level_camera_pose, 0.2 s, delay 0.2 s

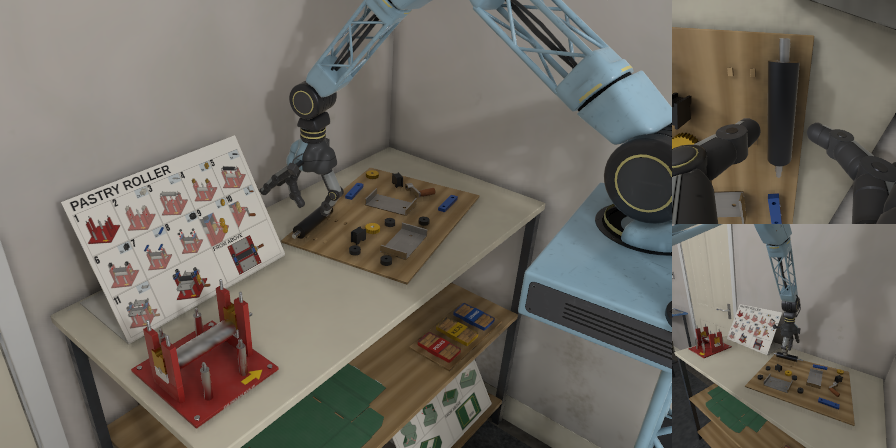R -62 784 1376, -3 100 2, -86 -4 51, 48, tips 0 -37 176, 30 124 157, 0 35 178, -30 123 159. Camera 1707, 0 52 85, 100 1 0
R484696594497600502414496551048t500500500i500500500m500500500r500500500

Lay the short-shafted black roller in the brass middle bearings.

R485701594497600502414496551048r500503498
